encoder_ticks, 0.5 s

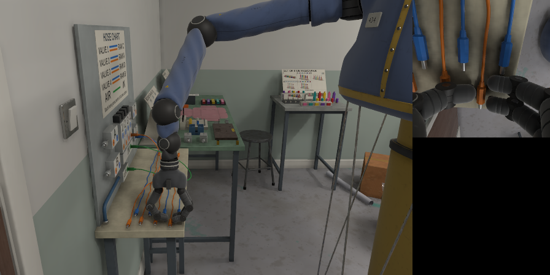R joints 80 30 -119 89 -46 -5 -21, 767 -140 9, 3 17 -99, -98 20 1, 13, tips 0 -19 158, 15 17 160, -15 17 160. Torso joints 917. Base. Camera 870 772 606, -22 -92 -32, -97 23 1
2956,2390,692,3056,1520,1988,1808,13,0,-19,158,15,17,160,-15,17,160,917,0,0,2048

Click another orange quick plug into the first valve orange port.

2950,2389,690,3048,1524,1990,1802,3,0,-14,158,15,13,160,-15,13,160,917,0,0,2048
